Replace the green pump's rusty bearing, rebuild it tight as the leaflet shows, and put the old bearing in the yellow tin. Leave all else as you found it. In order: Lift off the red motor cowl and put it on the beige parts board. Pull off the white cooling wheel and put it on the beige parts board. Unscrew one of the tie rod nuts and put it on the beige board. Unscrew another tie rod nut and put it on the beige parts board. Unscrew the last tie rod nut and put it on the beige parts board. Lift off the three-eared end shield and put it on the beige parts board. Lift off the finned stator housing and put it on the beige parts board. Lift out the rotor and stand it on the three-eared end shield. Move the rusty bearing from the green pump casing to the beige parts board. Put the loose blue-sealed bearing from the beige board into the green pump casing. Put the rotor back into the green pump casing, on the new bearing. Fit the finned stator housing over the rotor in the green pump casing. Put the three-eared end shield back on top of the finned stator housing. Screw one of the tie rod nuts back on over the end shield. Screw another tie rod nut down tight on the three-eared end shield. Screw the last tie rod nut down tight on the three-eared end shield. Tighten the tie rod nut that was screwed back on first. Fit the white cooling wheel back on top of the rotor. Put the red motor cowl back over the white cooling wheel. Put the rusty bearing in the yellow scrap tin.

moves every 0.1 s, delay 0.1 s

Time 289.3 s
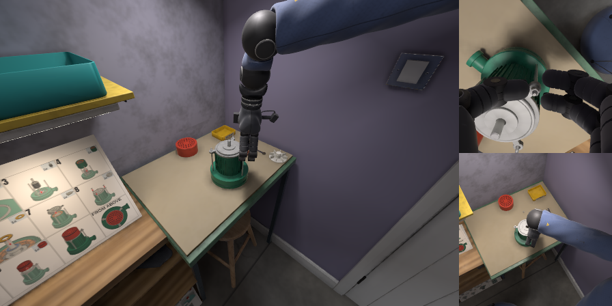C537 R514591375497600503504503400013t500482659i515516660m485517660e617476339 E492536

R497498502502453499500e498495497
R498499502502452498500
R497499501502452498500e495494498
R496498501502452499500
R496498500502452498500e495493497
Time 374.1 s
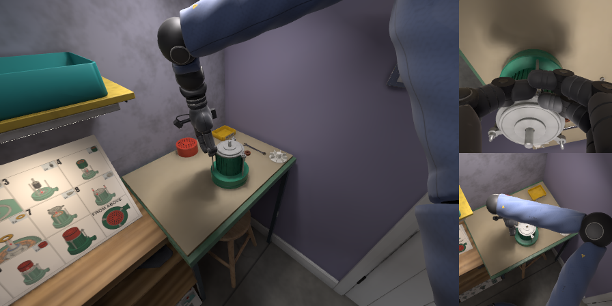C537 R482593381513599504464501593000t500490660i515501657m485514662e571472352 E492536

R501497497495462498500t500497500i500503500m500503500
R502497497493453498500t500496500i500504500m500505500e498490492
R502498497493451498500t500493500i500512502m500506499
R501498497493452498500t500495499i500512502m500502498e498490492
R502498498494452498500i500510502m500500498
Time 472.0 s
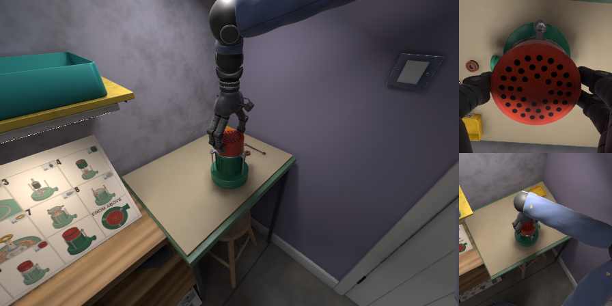C537 R501584387501600501432501426094t500440677i515557678m485557678e595465341 E492536

R499506498
R500508499500500500500
R500509499
R500509499
R500509499
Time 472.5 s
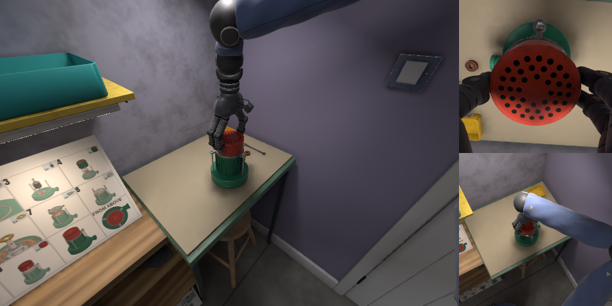C536 R500584387500600501432501426094t500440676i515557678m485556678e595466342 E492536

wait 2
R500503499500499500500t500515500i500489500m500489500
R500498499500498500500t500499500i500499500m500500501
R500497499500499500500t500498500i500501500m500501500
R500498498500501500500t500497500i500502500m500502500
R500498498500500499500t500497500i500503500m500503500e499498499
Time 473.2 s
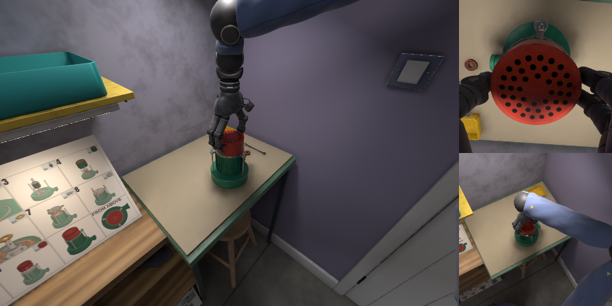C537 R500584387500600501433500426098t500438676i515559678m485559678e596466341 E492536

R500497498500498499500t500493500i500507500m500508500e498497499
R499494499500500500500t500491500i500510500m500512500e500498499
R499491499500502500500t500493500i500508500m500509500
R499485499t500497500i500504500m500504500
R498479498
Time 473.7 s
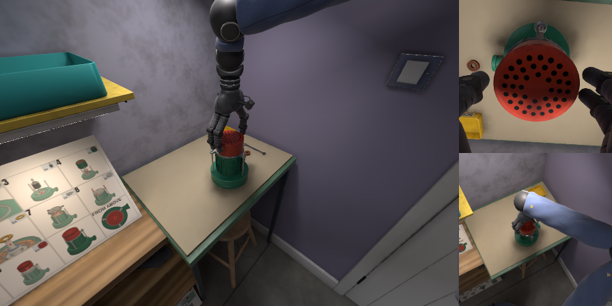C537 R501581387500600501432501426118t500429677i515569678m485570678e595464340 E492536

R498475498m500499500
R499475499
R500483499
hold
R499499499
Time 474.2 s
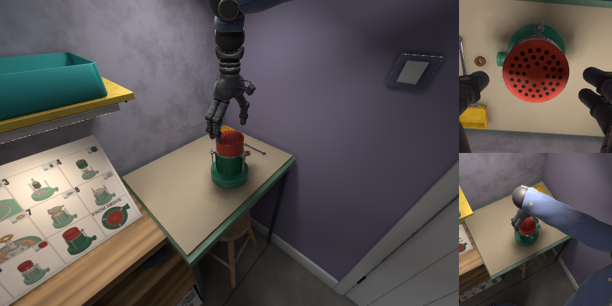C537 R501571387500600501432501426118t500429677i515569678m485570678e596460336 E492536

hold
R499498499500501500500t500504500i500495500m500496500
R501494503500503500500t500512500i500487500m500488500e500499498
R504492508501506500500m500488500e500498498
R509494517501509500500t500508500i500487500m500488500e502502502
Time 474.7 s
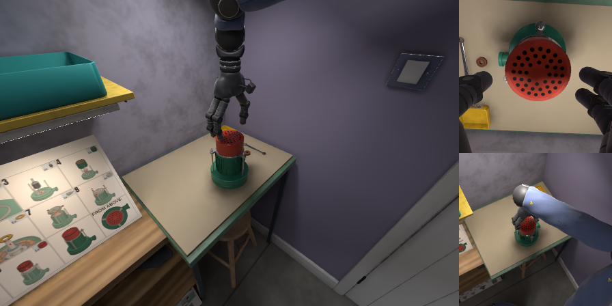C537 R501570388500600500430500429103t500436677i515562678m485563678e595459335 E492536

R514498525500511500500t500504500i500487500m500488500e503507506
R516501529500511500500t500504500i500488497m500488499
R516502529500511500500t500506500i500488491m500488494
R516502528501511500500t500508500i500487483m500488488
R516503528501511499500t500509499i500488486m500487484
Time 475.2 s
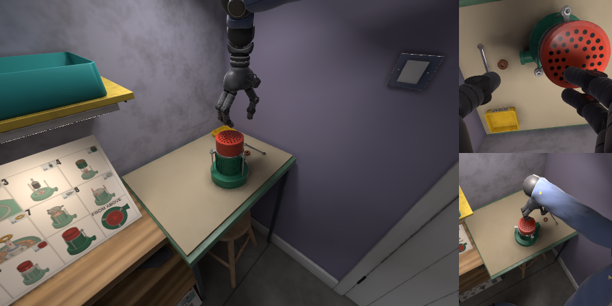C537 R509570402500600500417500444075t500445677i515542672m485544674e597462337 E492536

R516504528501511499500t500511491i500489491m500489488e498508508
R515506527501512500500t500512487i500491498m500490494e498509509
R514511526501513500500t500512484i500496499m500497498
R514516524501513500500t500511489i500497499m500495499
R511521520501514500500t500508495i500498500
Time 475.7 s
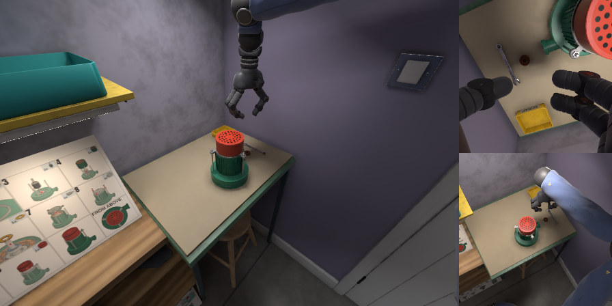C537 R518575417500600500407500464042t500463662i515528660m485529660e597467342 E492536

R509525516501514499500t500506499m500497500
R506528511501513499500t500502502i500500501m500499500
R503530506500513500500t500497502i500496499m500496499e503520514
R501532502501512500500t500502500i500500499m500499500
R500532500501511500500m500501500
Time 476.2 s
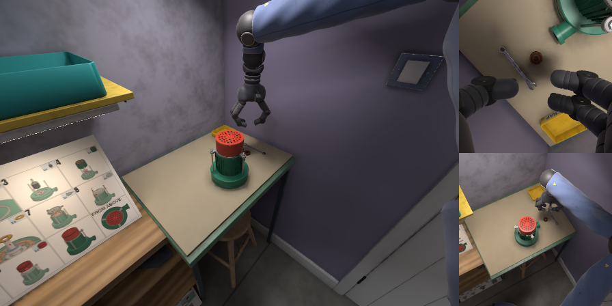C537 R522590424500600500401500489034t500468660i515525660m485525660e598477349 E492536

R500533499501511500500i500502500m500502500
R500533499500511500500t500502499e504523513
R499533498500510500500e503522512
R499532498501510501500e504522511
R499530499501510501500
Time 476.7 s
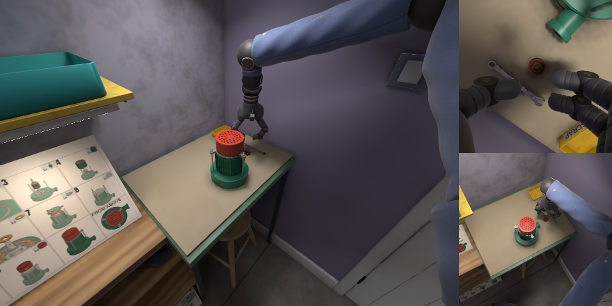C537 R522609425501600500400501509031t500472659i515526660m485526660e600488355 E492536

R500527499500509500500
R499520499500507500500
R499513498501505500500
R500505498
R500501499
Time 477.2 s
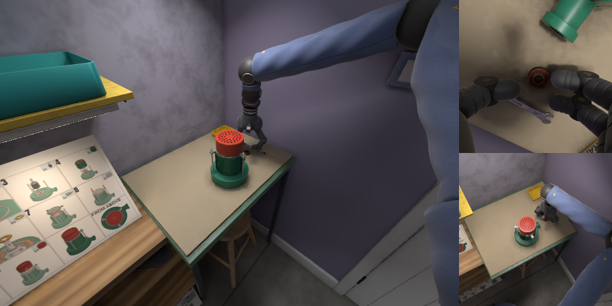C537 R522620425500600500402500522031t500472659i515526660m485526660e601496359 E492536

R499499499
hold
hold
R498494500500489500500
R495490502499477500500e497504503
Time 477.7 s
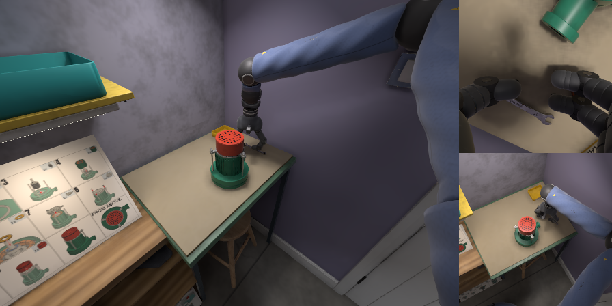C537 R522621425500600500402500520031t500472659i515526660m485526660e601497360 E492536

R487490505499466500500e488503506
R479495509500458500500e476497507
R474497511501454500500e467490506
R474498511500454500500e467494507
R477500510500457500500e477508510
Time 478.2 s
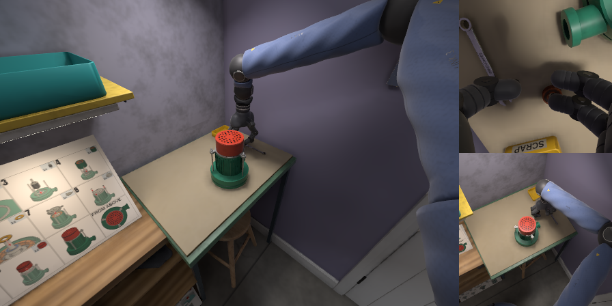C537 R513618429500600500413500451031t500472659i515526660m485526660e592494361 E492536

R482503508500461500500e489521513
R490506505501470500500e495519510
R495506501501480500500
R498503499501490500500
hold
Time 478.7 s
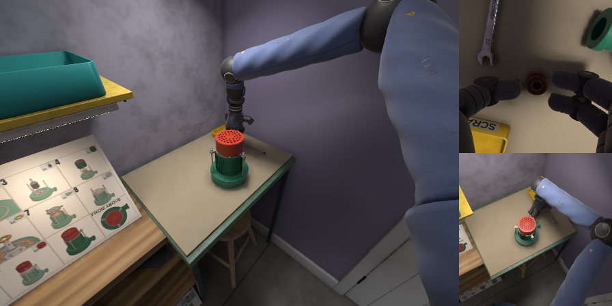C537 R506621432500600500453500412031t500472659i515526660m485526660e585498365 E492536

hold
R498501499500500500500
R497503500
R496505501
R495507501
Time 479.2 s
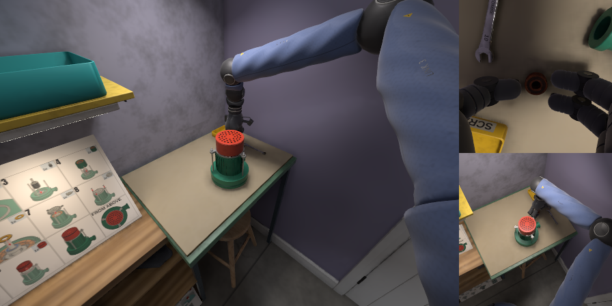C537 R506622433500600500454500411031t500472659i515526660m485526660e585499366 E492536

R496509500
R498508499
R499505499
R499503499
hold
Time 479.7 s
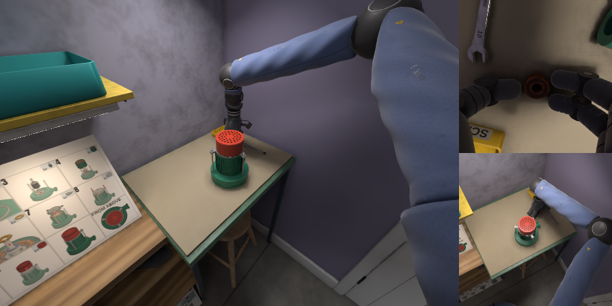C537 R505626433500600500453500411031t500472659i515526660m485526660e584502367 E492536

hold
hold
R500498499500499500500t500505500i500496500m500496500
R500498499500498500500
R499498499500499500500i500496500m500496500
R499499499500501500500t500503500i500496500m500496500
